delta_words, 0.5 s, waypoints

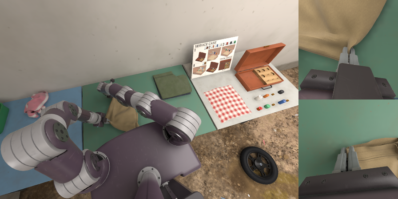R -293 880 499, 8 96 28, 99 -5 -12, 8. L -318 873 265, 23 96 15, -7 17 -98, 7. Base. Camera 910, 0 89 46, 100 0 0

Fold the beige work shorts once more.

R away 1 open 16 L down 2 near 1 tipaway 0 open 17 B500500500
